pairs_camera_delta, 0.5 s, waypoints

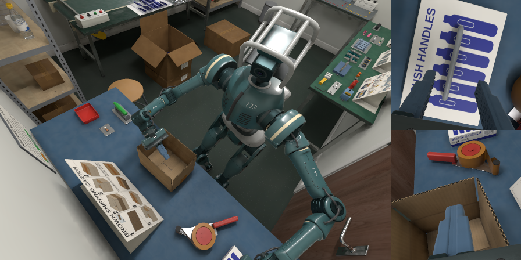R -133 121 859, 51 84 18, -72 53 -45, 0. L 171 567 717, -30 68 67, -69 -64 35, 51. Base. Camera 1019, 11 -56 -82

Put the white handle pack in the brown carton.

R: position x=+0 y=+0 z=+0 rotation rx=+0.0 ry=+0.0 rz=+0.1 | L: position x=-11 y=+35 z=+25 rotation rx=+0.1 ry=-0.1 rz=+0.1 | base forward=+0 left=+0 turn_left=+0.0
